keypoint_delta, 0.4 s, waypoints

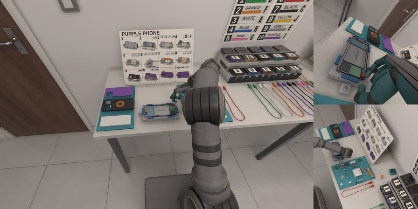R 112 508 468, -2 98 -21, -97 3 23, 10, tips 14 23 90, 15 55 92, 6 36 62. Base. Head -5 48. Camera 556, 0 74 67, 100 0 0

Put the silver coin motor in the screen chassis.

R577497464468500497485501527i500499500m500500500 B500500500 E499500
